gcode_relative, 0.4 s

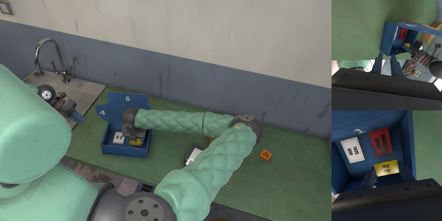R 656 11 78, 16 2 -99, 20 -98 1, 59. L 624 286 173, 12 -63 -76, 14 -75 65, 22. Base. Camera -113 -320 1111, 70 16 -70, 27 -96 4

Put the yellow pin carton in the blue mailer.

T1 G91 G1 X-3.1 Y-0.1 Z-47.1 A0.0 B0.0 C0.0 S56.7
T2 G91 G1 X-0.2 Y-0.9 Z0.3
